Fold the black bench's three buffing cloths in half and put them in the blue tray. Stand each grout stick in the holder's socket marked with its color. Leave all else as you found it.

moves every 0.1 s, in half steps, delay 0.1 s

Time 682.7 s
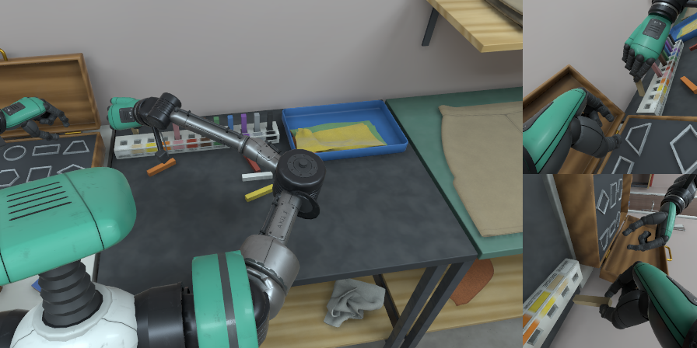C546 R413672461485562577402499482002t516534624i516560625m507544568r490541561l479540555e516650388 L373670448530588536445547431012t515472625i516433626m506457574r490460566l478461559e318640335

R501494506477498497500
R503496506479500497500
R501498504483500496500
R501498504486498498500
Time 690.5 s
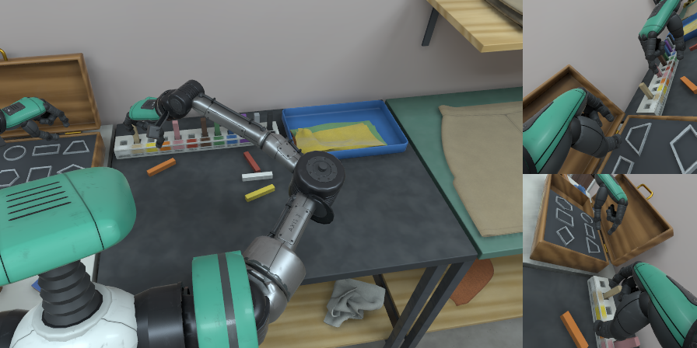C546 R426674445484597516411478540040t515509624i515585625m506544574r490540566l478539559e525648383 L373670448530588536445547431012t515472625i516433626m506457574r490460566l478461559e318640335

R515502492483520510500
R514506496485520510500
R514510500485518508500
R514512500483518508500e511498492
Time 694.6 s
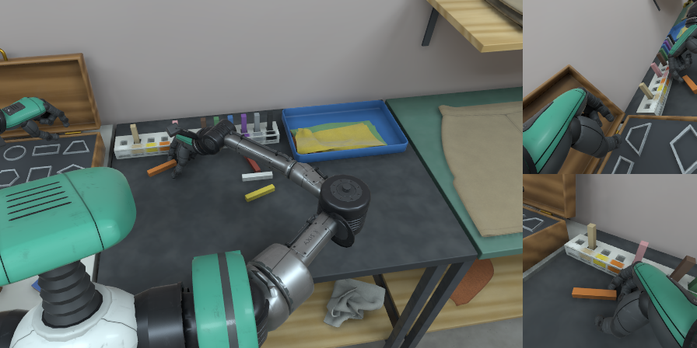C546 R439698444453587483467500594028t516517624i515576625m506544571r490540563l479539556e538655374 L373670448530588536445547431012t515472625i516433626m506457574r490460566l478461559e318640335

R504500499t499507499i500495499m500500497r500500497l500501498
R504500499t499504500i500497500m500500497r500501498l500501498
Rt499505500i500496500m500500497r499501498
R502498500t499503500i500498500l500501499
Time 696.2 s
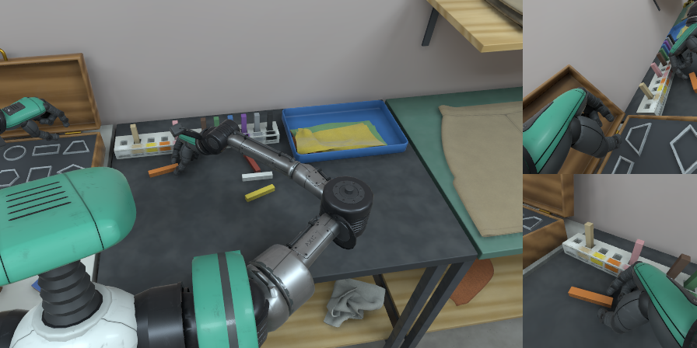C546 R441698444453587483466500594014t516526624i515568625m506544573r490540565l479539559e538655374 L373670448530588536445547431012t515472625i516433626m506457574r490460566l478461559e318640335

R502504502500494500500
R502504502500494500500
hold
Rt496498500
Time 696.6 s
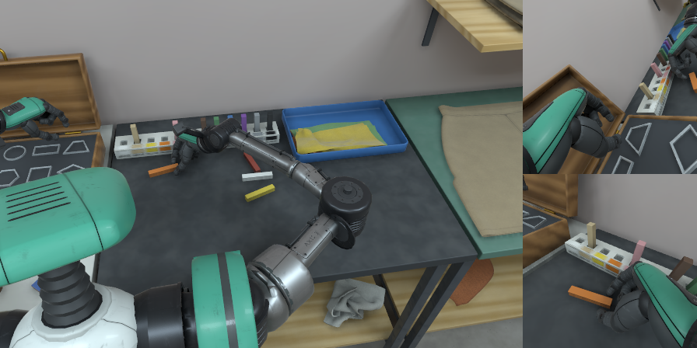C546 R441698445453586481462500592015t517525625i515568625m507543574r490540566l479539559e538656374 L373670447530588536445547431012t515472625i516433626m506457574r490460566l478461559e318640335

Rt496503500i500498500
Rt497506500i500496500
Ri500495500
Rt497507499i500495500
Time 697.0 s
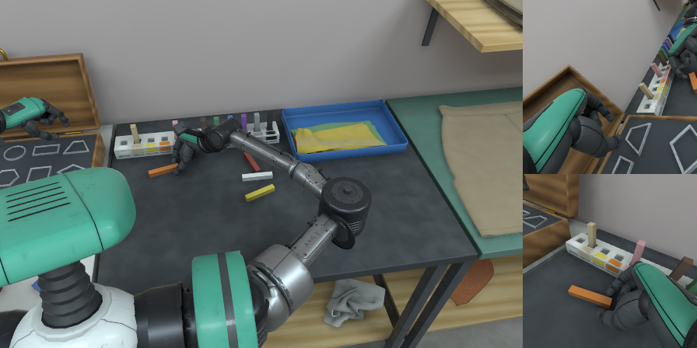C546 R442697445453586480461500592012t517527625i515565625m507543574r490540566l479539559e538656374 L373670447530588536445547431012t515472625i516433626m506457574r490460566l478461559e318640335

Rt498508499i501495500
Rt498509499i501495500
Ri500495500
Rt497508499i500495500
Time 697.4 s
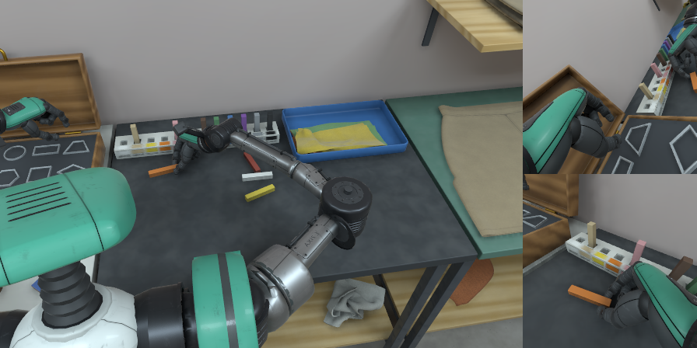C546 R442698445454586480461500592005t518531625i516559626m507543575r490540566l479539559e538656374 L373670447530588536445547431012t515472625i516433626m506457574r490460566l478461559e318640335

Rt497509499i500499500
Rt498507498i501496499m500500499
Rt498511496i501492497m500500497r500500497l500500498
Rt498510496l501500497
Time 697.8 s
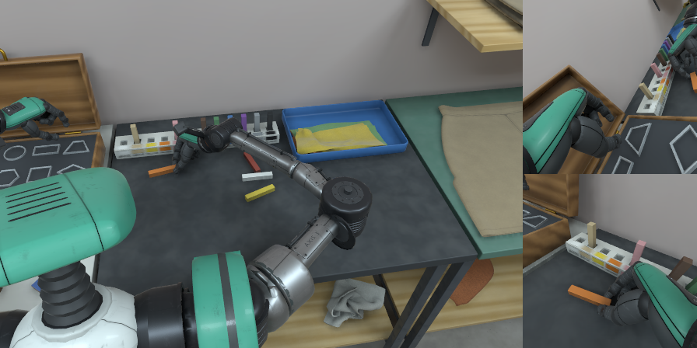C546 R442698445454586480461500592003t518533625i516558626m507544573r490540565l479539559e538656374 L373670447530588536445547431012t515472625i516433626m506457574r490460566l478461559e318640335

Rt498511497i501490497m500500497r500500497
Rm500500497r500500497l501501497
Rm500500497r500500497
Rm500500497r500500497l500500498
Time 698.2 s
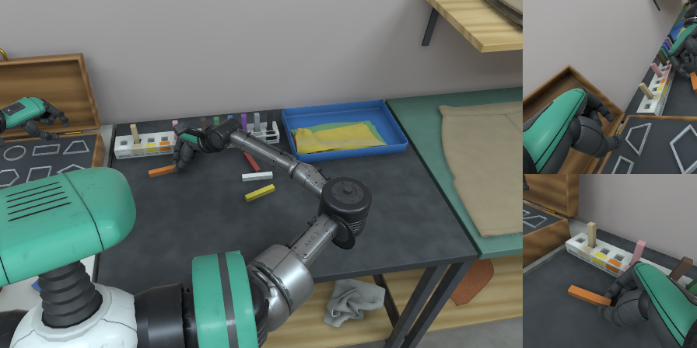C546 R442698445453586480461500592002t518533625i516557626m507544570r490540561l479540556e538656374 L373670447530588536445547431012t515472625i516433626m506457574r490460566l478461559e318640335

Rm500500497r500501498l500500498
hold
Rm500500497r500501498l500501499
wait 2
Rm500501499r499501499l500501499
hold
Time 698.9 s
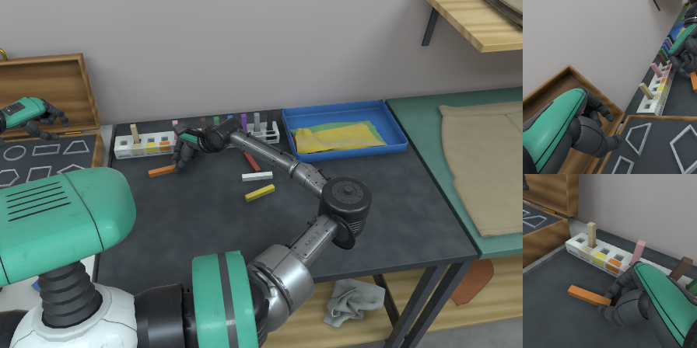C546 R442698445453586480461500592003t518533625i516557626m507545564r490542557l478541552e538656374 L373670447530588536445547431012t515472625i516433626m506457574r490460566l478461559e318640335

hold
R500498500
R500492498
R500486498t499510497i501492497
R500480498t500508498i501494498m500499501r500500501l501499501
R499474496t501508498m500499502r500500502l501499502
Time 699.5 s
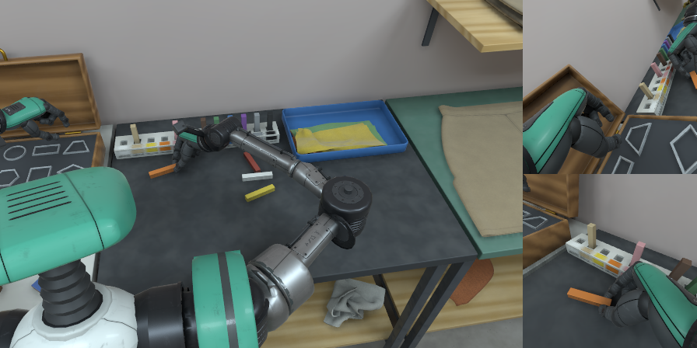C546 R442696445454586480461500592003t516533625i516558626m507545564r490542557l478541552e538656374 L373670448530588536445547431012t515472625i516433626m506457574r490460566l478461559e318640335

R499470496m500499503
R499468496i501493498r500500502
R499466496
R499470494e502484498
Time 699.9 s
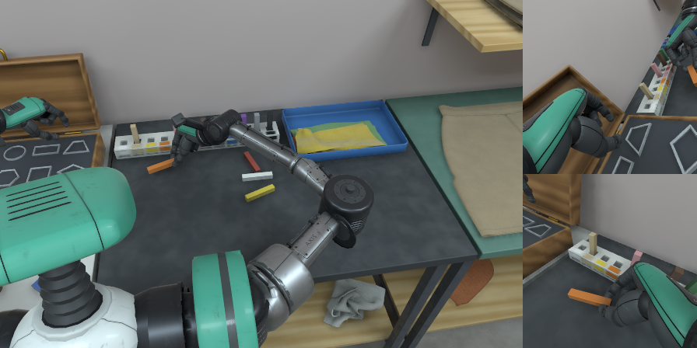C546 R442689444454586480461500592002t517534625i516558626m507544567r490542560l479540554e538654374 L373670448530588536445547431012t515472625i516433626m506457574r490460566l478461559e318640335

R499476496
R500484498
hold
hold
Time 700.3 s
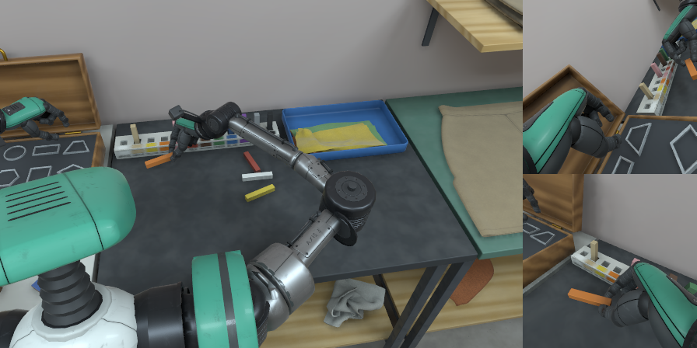C546 R442685443454586481461500592002t517534625i516558626m507544567r490542560l479540554e538652374 L373670448530588536445547431012t515472625i516433626m506457574r490460566l478461559e318640335

hold
R500496500506496497500
R498492500513492492500
R496488499517490492500
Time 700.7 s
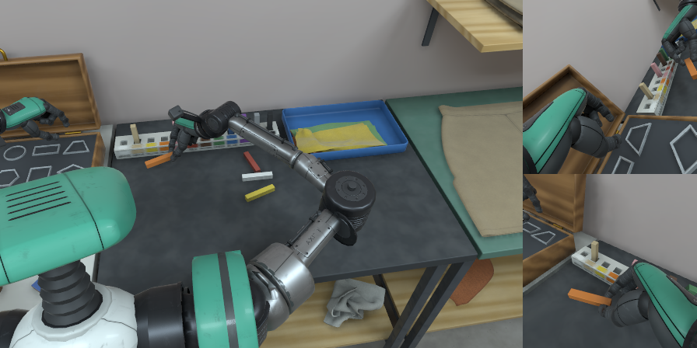C546 R441684444456588483459497591002t517534625i516558626m507544567r490542560l479540554e538651374 L373670448530588536445547431012t515472625i516433626m506457574r490460566l478461559e318640335

R494486499517488490500
R494484501519486489500
R494484501521484489500
R494484499523482487500
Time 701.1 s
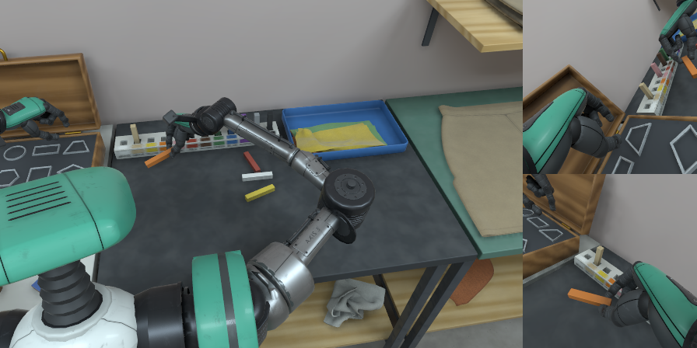C546 R441682444463593491450489586002t517534625i516558626m507544567r490542560l479540554e538651374 L373670448530588536445547431012t515472625i516433626m506457574r490460566l478461559e318640335

R494484499524482487500
R494482499524482487500
R494482499526482486500
R494482499526482486500
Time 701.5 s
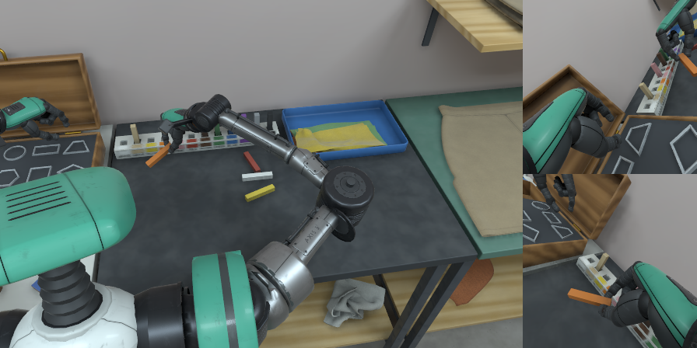C546 R440678444473596504437480575002t517534625i516558626m507544567r490542560l479540554e537649375 L373670448530588536445547431012t515472625i516433626m506457574r490460566l478461559e318640335

R496484499524482487500
R494484499524480485500
R494486501526480484500e498486500
R494486501524482487500e502488498
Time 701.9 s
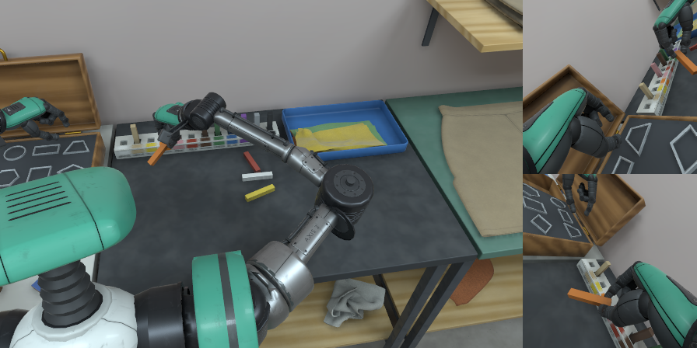C546 R439675445482596520425474560002t517534625i516558626m507544567r490542560l479540554e537648375 L373670448530588536445547431012t515472625i516433626m506457574r490460566l478461559e318640335

R496486501525484489500
R494490503524482487500
R493492505524482487500
R491494507524482487500
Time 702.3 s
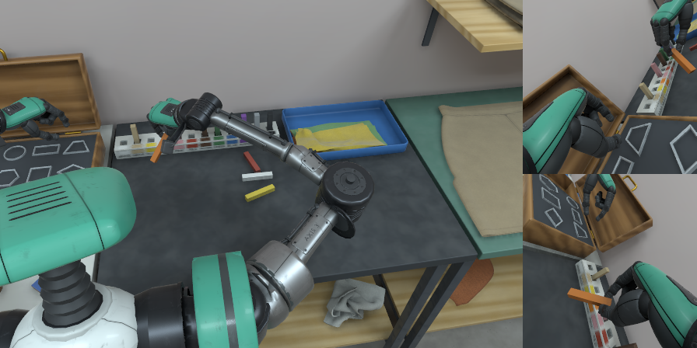C546 R438672447488592538414472542002t517534625i516558626m507544567r490542560l479540554e536647375 L373670448530588536445547431012t515472625i516433626m506457574r490460566l478461559e318640335

R491496507524482487500
R491494509526480486500
R491494509526480484500
R491494509526482486500
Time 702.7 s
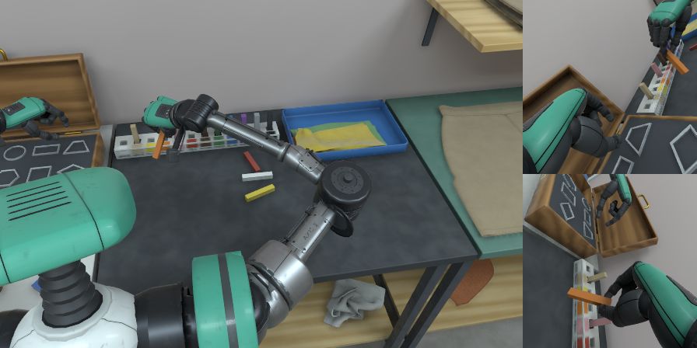C546 R436671449491585552407474526002t517534625i516558626m507544567r490542560l479540554e536647376 L373670448530588536445547431012t515472625i516433626m506457574r490460566l478461559e318640335

R491494509526482486500
R493496511524482487500
R494496513524482487500
R494496513523482487500
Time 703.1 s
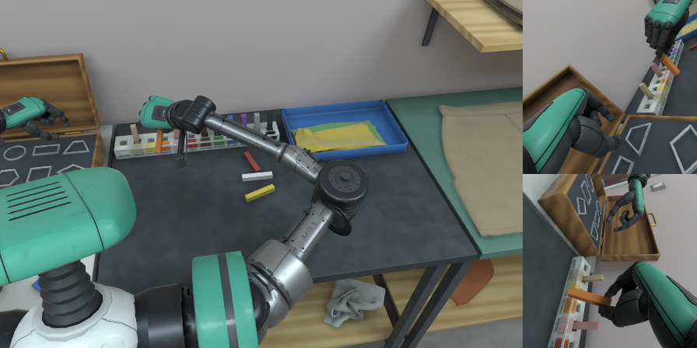C546 R434670452491575566402481508002t517534625i516558626m507544567r490542560l479540554e535647376 L373670448530588536445547431012t515472625i516433626m506457574r490460566l478461559e318640335

R493496511523484487500
R493496511521486489500
R494498513519486491500
R496502515515490492500
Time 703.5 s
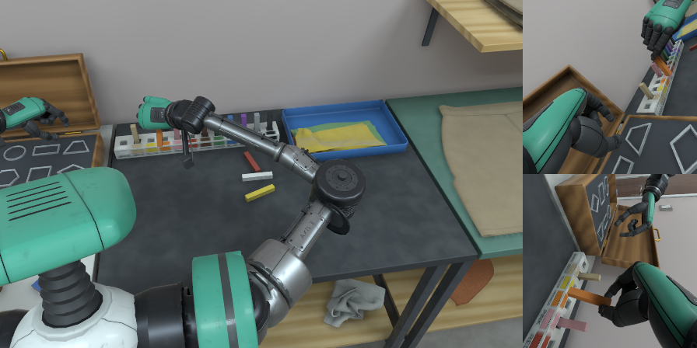C546 R432669455488564576401489493002t517534625i516558626m507544567r490542560l479540554e534648377 L373670448530588536445547431012t515472625i516433626m506457574r490460566l478461559e318640335

R498504516509494495500e493494505
R498504518507494495500
R498504518507494495500
R498506516508494497500
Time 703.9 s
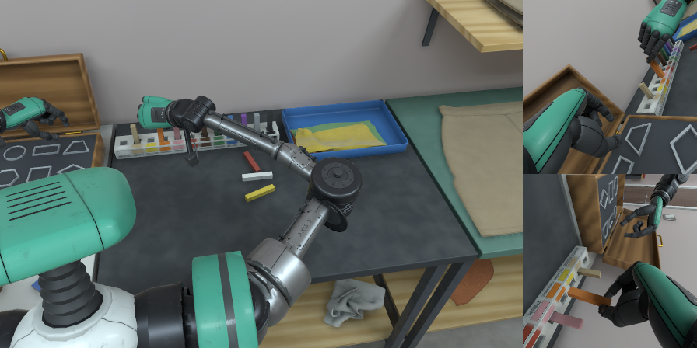C546 R431670460486558580401495486002t517534625i516558626m507544567r490542560l479540554e532647379 L373670448530588536445547431012t515472625i516433626m506457574r490460566l478461559e318640335

R496506515508496497500
R498506514506496497500
R500506512504498497500
hold
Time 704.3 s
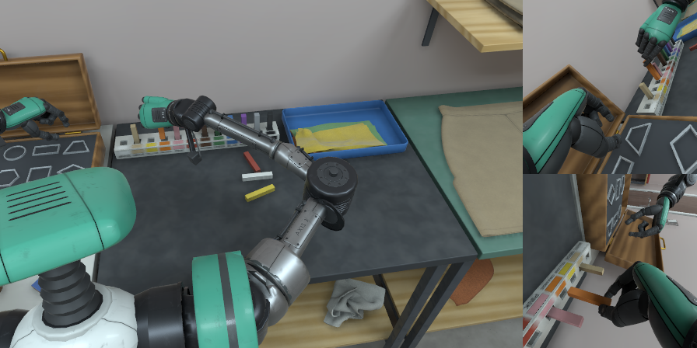C546 R431671463485555582401498483002t517534625i516558626m507544567r490542560l479540554e531648380 L373670448530588536445547431012t515472625i516433626m506457574r490460566l478461559e318640335

hold
hold
R500500500502498500500
R500502502
R503504504502498502500
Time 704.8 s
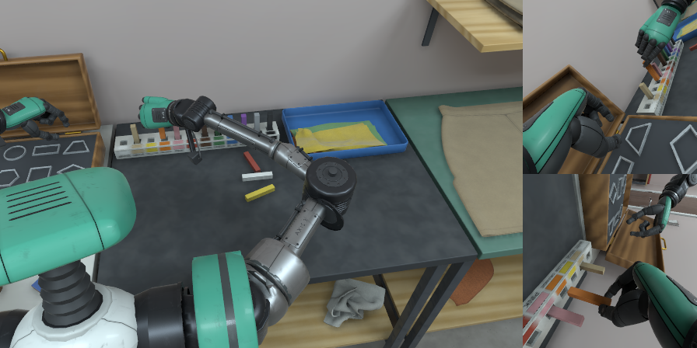C546 R431672463485554583401498483002t517534625i516558626m507544567r490542560l479540554e530649380 L373670448530588536445547431012t515472625i516433626m506457574r490460566l478461559e318640335

R503506504504496501500
R503506504
R501504504502498500500
hold
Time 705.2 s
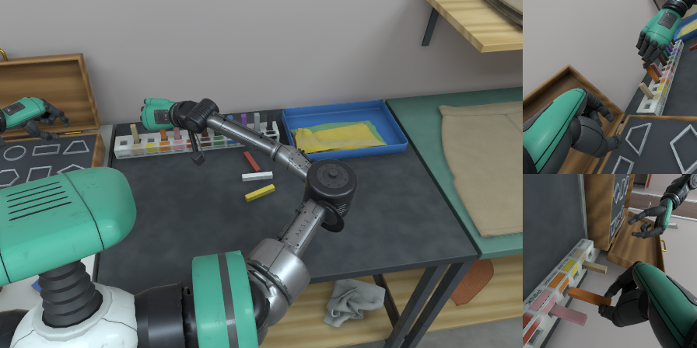C546 R431673464483552583402498481002t517534625i516558626m507544567r490542560l479540554e531650380 L373670448530588536445547431012t515472625i516433626m506457574r490460566l478461559e318640335

hold
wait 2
R502500498
R502504498
R500508500
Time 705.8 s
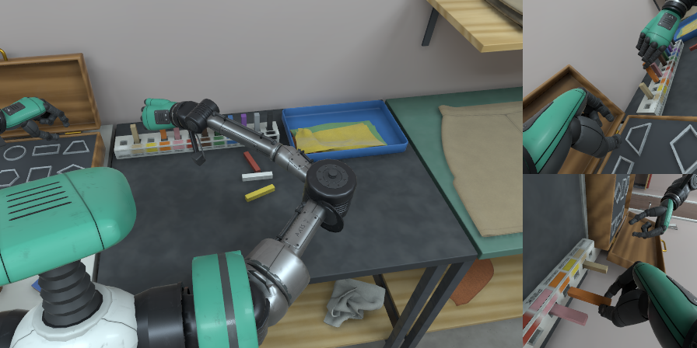C546 R431673465482552584402498480002t517534625i516558626m507544567r490542560l479540554e531650380 L373670448530588536445547431012t515472625i516433626m506457574r490460566l478461559e318640335

R500508500
R500508498
R500508498
R500508500
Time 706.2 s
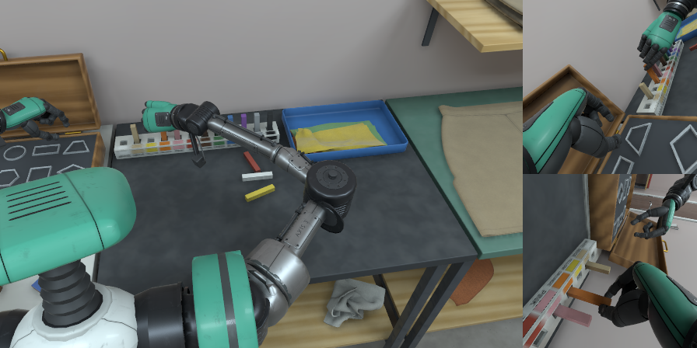C546 R431675465482552583402498480002t517534625i516558626m507544567r490542560l479540554e531651380 L373670448530588536445547431012t515472625i516433626m506457574r490460566l478461559e318640335

R502508500
R502508498
R500506498
R500504500
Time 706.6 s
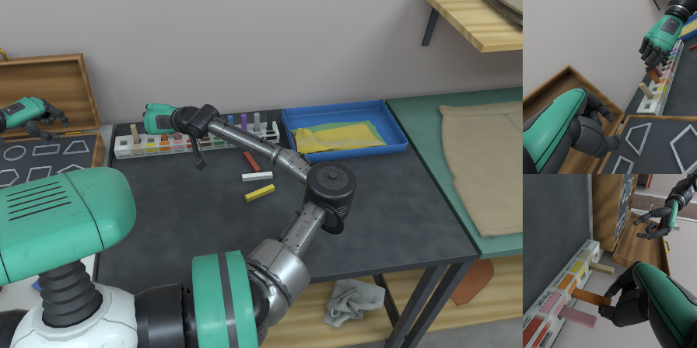C546 R431677464482552584402498480002t517534625i516558626m507544567r490542560l479540554e531652380 L373670448530588536445547431012t515472625i516433626m506457574r490460566l478461559e318640335

R500502500
hold
hold
Rt501505499i501494499
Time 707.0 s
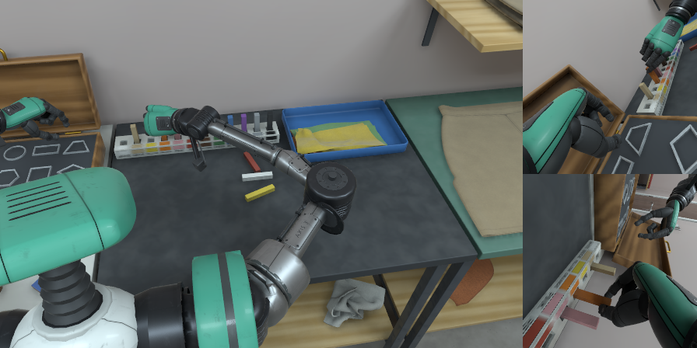C546 R431678465482552584402498480002t517534625i516558626m507544567r490542560l479540554e531652380 L373670448530588536445547431012t515472625i516433626m506457574r490460566l478461559e318640335

Rt500502500i500498500
Rt500499500i500501500
Rt500499500
Rt500498499i500502499
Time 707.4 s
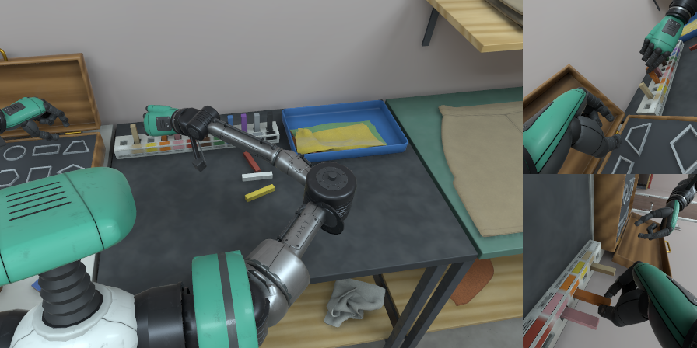C546 R431678464482552584402498480004t517532626i516559626m507544568r490542560l479540554e531652380 L373670448530588536445547431012t515472625i516433626m506457574r490460566l478461559e318640335

Rt500498500i500503500
Rt499495500i499506500m500500501r500500501l500500501
Rt499496500i499505500m500499503r500500502l500500502
Rt499498499m500500505l500500503
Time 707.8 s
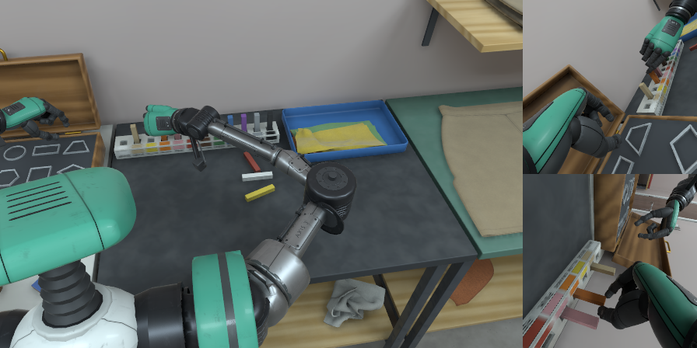C546 R431678464482552584402498480010t516529625i515564626m507544568r490542561l479540555e531652380 L373670448530588536445547431012t515472625i516433626m506457574r490460566l478461559e318640335

Rt499500499r500500502l500500502
Rr500500502l500500502
Rm499500502r500500502
Rr500500502
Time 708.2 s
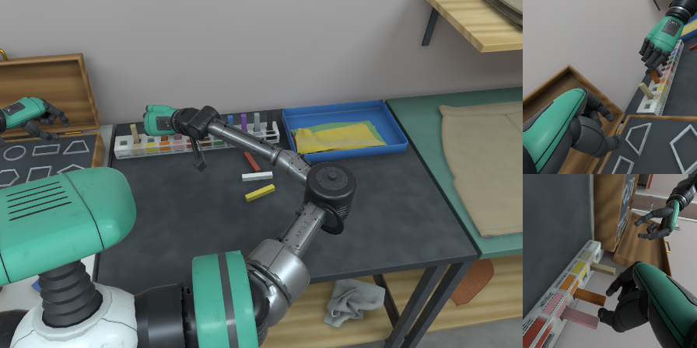C546 R431678464482552584402498480011t516528624i515566626m506543574r490541564l478540558e531652380 L373670448530588536445547431012t515472625i516433626m506457574r490460566l478461559e318640335

Rl500499501
Rr500499501
Rr500499501
Rl501500501
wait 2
R501494494
R501488490
R502482488
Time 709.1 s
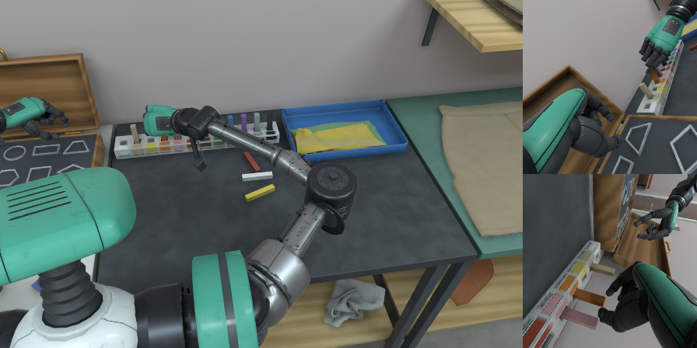C546 R431677464482552584402498480011t516528624i515566626m506543574r490540566l479539560e531652379 L373670448530588536445547431012t515472625i516433626m506457574r490460566l478461559e318640335

R504482485
R502482484
R504486483
R510490483494504503500
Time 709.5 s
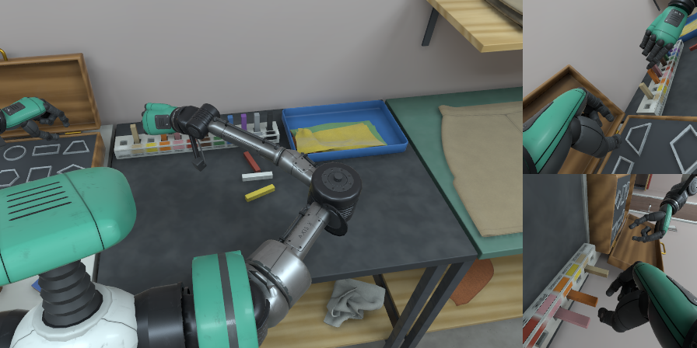C546 R432673461482552584402498480011t515528624i515566626m506543574r490540566l479539560e533651378 L373670448530588536445547431012t515472625i516433626m506457574r490460566l478461559e318640335

R518494484489508506500t499498500i500501499
R522498481485508506500
R526498481483510508500t500499500
R528498480481512509500
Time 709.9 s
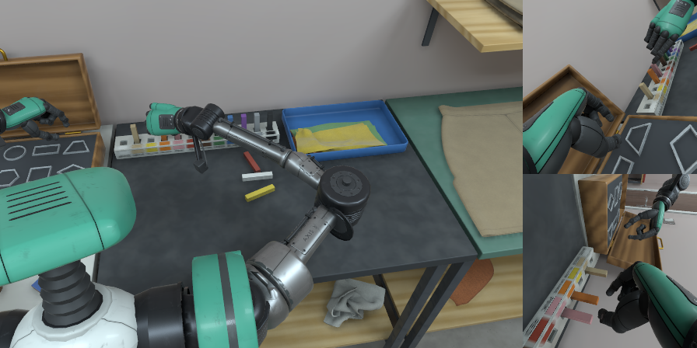C546 R436673457485559580401493486013t515526624i515566625m506544574r490540566l479539560e536650376 L373670448530588536445547431012t515472625i516433626m506457574r490460566l478461559e318640335

R530498482481514509500e520492481
R530498480479514511500e518492482
R532498482477514511500
R534496481475514511500
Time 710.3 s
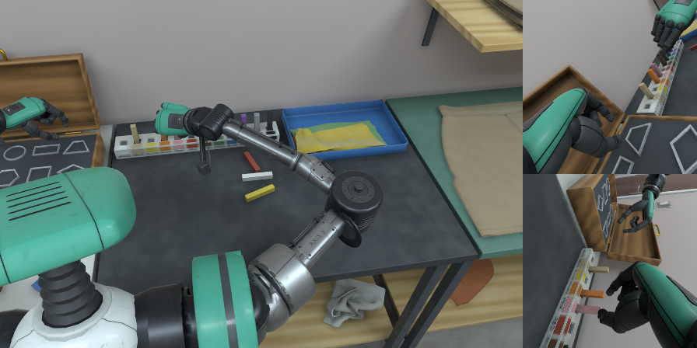C546 R443673452488569571401484498013t515526624i515567625m506544574r490540566l479539560e541649371 L373670448530588536445547431012t515472625i516433626m506457574r490460566l478461559e318640335

R536498481475516509500
R538498481475516511500
R538498481475516511500
R538498483475516511500
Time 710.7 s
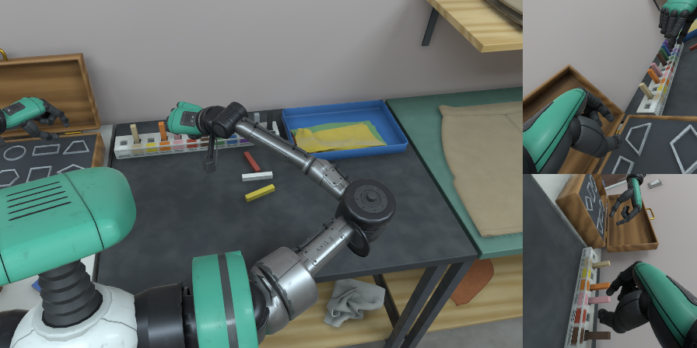C546 R452673447490582557404477516013t515526624i515567625m506544574r490540566l479539560e546649365 L373670448530588536445547431012t515472625i516433626m506457574r490460566l478461559e318640335

R538498483475516511500
R538498483475516511500
R538498483475516511500
R536498483475514511500
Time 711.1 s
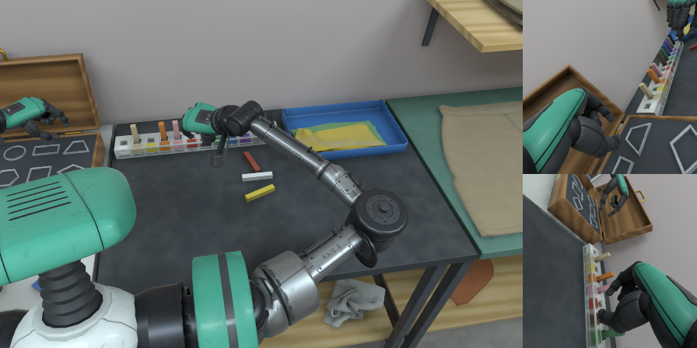C546 R461673443488590542409473532013t515526624i515567625m506544574r490540566l479539560e550650360 L373670448530588536445547431012t515472625i516433626m506457574r490460566l478461559e318640335

R536500483475514509500
R538506483477514509500
R540508485477514511500
R544512484475516511500
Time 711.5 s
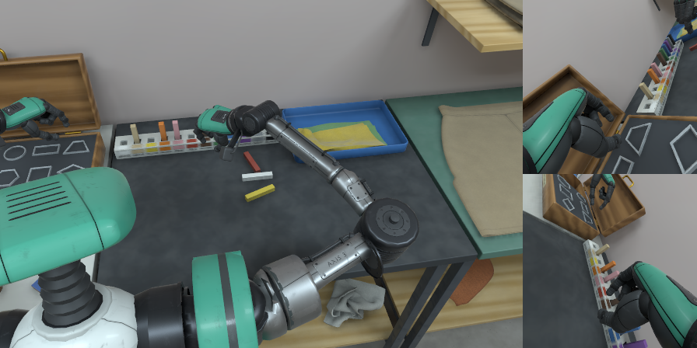C546 R469674439485595527415473546013t515526624i515567625m506544574r490540566l479539560e553651355 L373670448530588536445547431012t515472625i516433626m506457574r490460566l478461559e318640335

R547512486475516511500
R547516486475516511500
R547518486475516511500
R548520484475516511500
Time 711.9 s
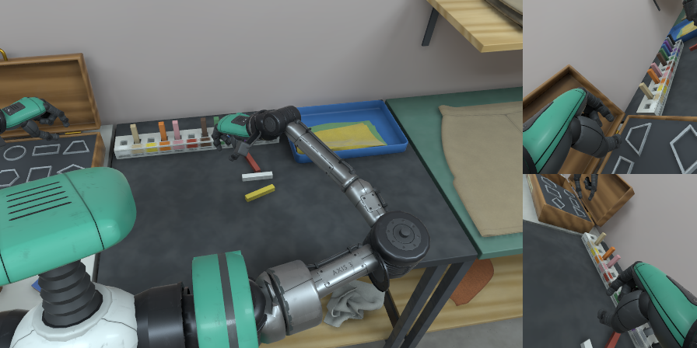C546 R479678435479597511424476561013t515526624i515567625m506544574r490540566l479539560e557652348 L373670448530588536445547431012t515472625i516433626m506457574r490460566l478461559e318640335

R551518485475516511500
R551518485475516509500
R549520486475516509500
R547522486475514511500
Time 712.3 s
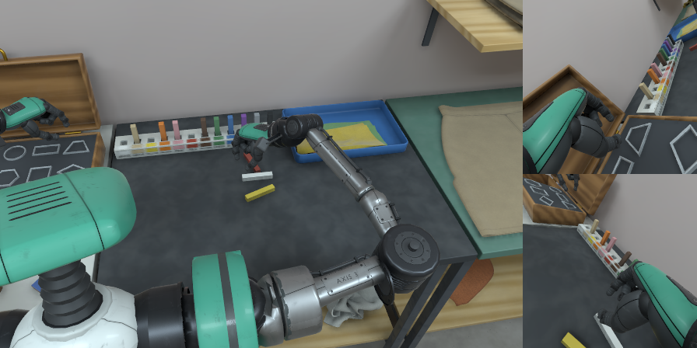C546 R488682432472596498433482572013t515526624i515567625m506544574r490540566l479539560e558653344 L373670448530588536445547431012t515472625i516433626m506457574r490460566l478461559e318640335

R545520486477514511500
R543520486479514509500
R541518487479514509500
R539516489481512509500
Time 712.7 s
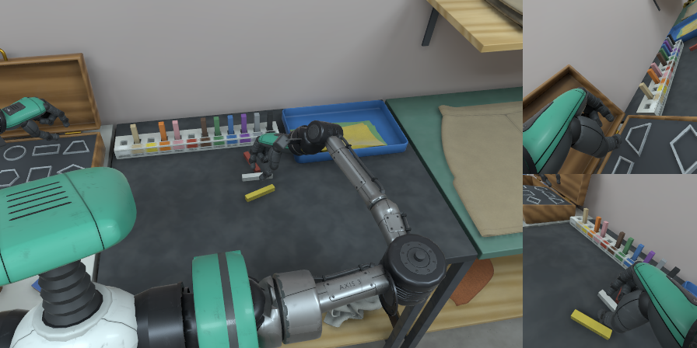C546 R497686429464592485443491581013t515526624i515567625m506544574r490540566l479539560e560653339 L373670448530588536445547431012t515472625i516433626m506457574r490460566l478461559e318640335

R535516489483510508500
R531514490485510506500
R525510491487508506500
R515506494492504503500
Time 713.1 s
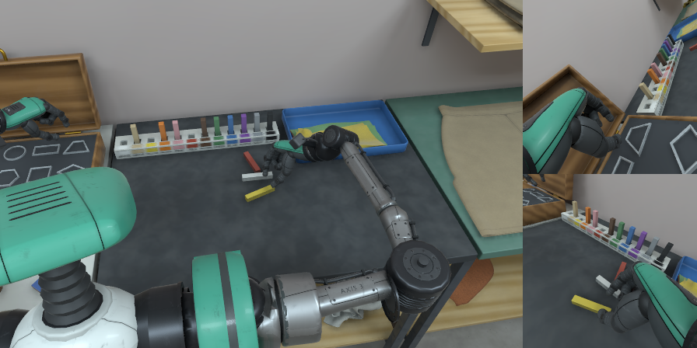C546 R505689426457587476450499587013t515526624i515567625m506544574r490540566l479539560e561654335 L373670448530588536445547431012t515472625i516433626m506457574r490460566l478461559e318640335

hold
R500500500
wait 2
R498504500
R498510500
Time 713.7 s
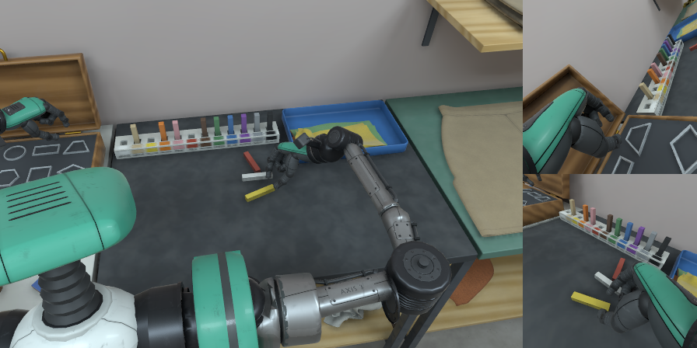C546 R506690426456587475451500587013t515526624i515567625m506544574r490540566l479539560e561654335 L373670448530588536445547431012t515472625i516433626m506457574r490460566l478461559e318640335

R498514502
R498514502
R498516502
R498514502
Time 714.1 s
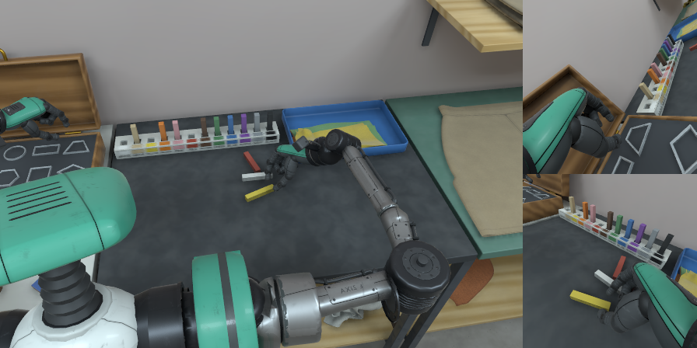C546 R505693426456586475451500587013t515526624i515567625m506544574r490540566l479539560e561654335 L373670448530588536445547431012t515472625i516433626m506457574r490460566l478461559e318640335

R498512500
R500512498
R500510500
R500508500
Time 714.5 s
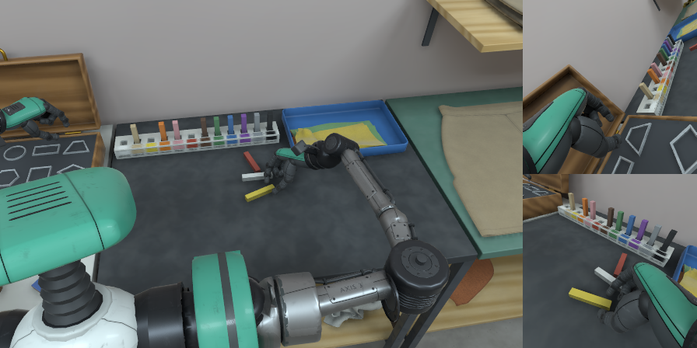C546 R505696426456586475451500587013t515526624i515567625m506544574r490540566l479539560e561654336 L373670448530588536445547431012t515472625i516433626m506457574r490460566l478461559e318640335

R500508500
R502506498
R500504498
hold
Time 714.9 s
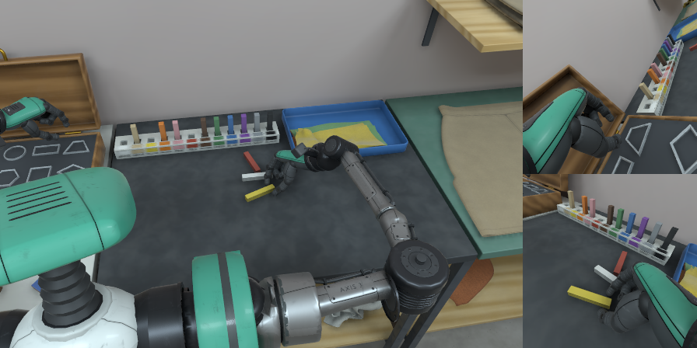C546 R505697426456587476451500587013t516527624i515567625m506544574r490540566l479539560e561654336 L373670448530588536445547431012t515472625i516433626m506457574r490460566l478461559e318640335

Rt499502500i500499500
Rt499504500i500497500
hold
Rt499505500i500497500
Rt499506500i500497501
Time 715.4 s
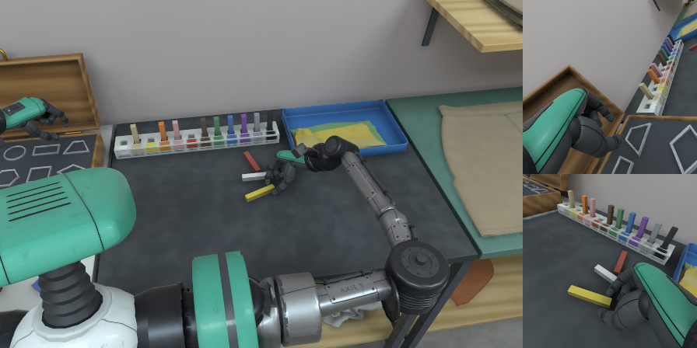C546 R505697426456587475451500587011t516528625i515564625m506543574r490540566l479539560e561654336 L373670447530588536445547431012t515472625i516433626m506457574r490460566l478461559e318640335

Ri500497501
Rt499507499i500495500
Rt500509499i501493500
Rt499509499i501493500
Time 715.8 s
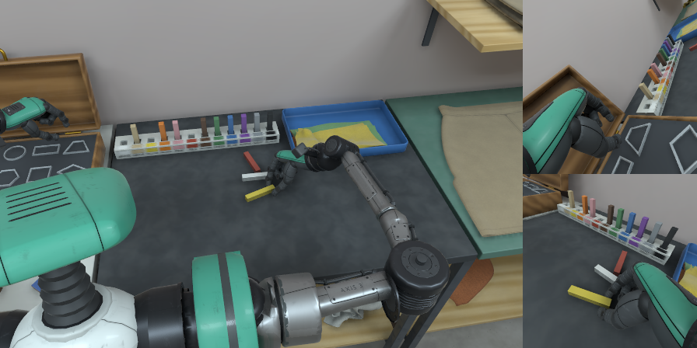C546 R505697426456587475451500587005t516531625i516559626m506543574r490540566l479539560e561654336 L373670447530588536445547431012t515472625i516433626m506457574r490460566l478461559e318640335

Rt499506499i501493500
Rt499507498i501495498
Rt499511496i501492496m500500497r500500497l500500497
hold
